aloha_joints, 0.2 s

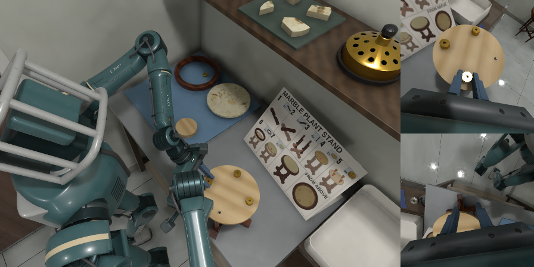R joints 100 52 -75 132 -69 103 -146, 306 -180 283, -1 -1 -100, -75 67 0, 38. L joints 112 18 -107 124 60 -54 -102, 394 -71 233, 47 -46 -76, -69 -72 1, 22. Torso joints 402. Base. Camera 257 -426 1073, 17 53 -83, 95 -31 -1
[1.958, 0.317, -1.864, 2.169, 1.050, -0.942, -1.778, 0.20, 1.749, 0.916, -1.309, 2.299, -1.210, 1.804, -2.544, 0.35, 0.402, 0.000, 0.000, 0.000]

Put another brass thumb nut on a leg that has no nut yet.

[1.960, 0.361, -1.878, 2.157, 1.100, -0.838, -1.945, 0.00, 1.749, 0.917, -1.309, 2.299, -1.210, 1.804, -2.544, 0.35, 0.402, 0.000, 0.000, 0.000]
